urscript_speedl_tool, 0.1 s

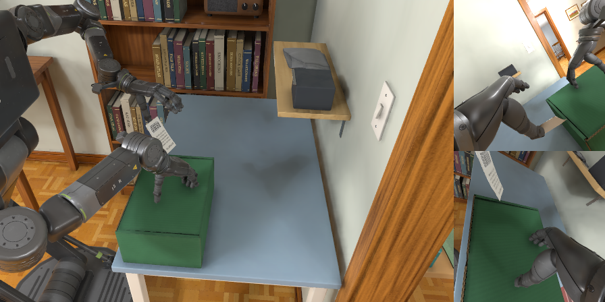R -142 714 724, -8 100 -5, 65 9 75, 90, tips 15 -5 124, 21 99 125, 4 99 125, -13 100 122, -28 99 105. L -191 622 956, 51 80 -31, -77 58 24, 96, tips 16 7 123, 21 -104 125, 4 -106 126, -12 -107 122, -28 -104 102. Base. Camera 1623, 1 62 78, 100 -1 0

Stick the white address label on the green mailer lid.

speedl(in_tool([0.000, 0.000, 0.000, 0.00, 0.00, 0.00]), a=5) # right
rq_move(16) # right
set_thumb([0.000, 0.000, 0.000]) # right
set_index([0.000, 0.000, 0.000]) # right
set_middle([0.000, 0.000, 0.000]) # right
set_ring([0.000, 0.000, 0.000]) # right
set_little([0.000, 0.000, 0.000]) # right
speedl(in_tool([0.000, 0.000, 0.000, 0.00, 0.00, 0.00]), a=5) # left
rq_move(0) # left
set_thumb([0.000, 0.000, 0.000]) # left
set_index([0.000, 0.000, 0.000]) # left
set_middle([0.000, 0.000, 0.000]) # left
set_ring([0.000, 0.000, 0.000]) # left
set_little([0.000, 0.000, 0.000]) # left
set_base([0.000, 0.000, 0.00])
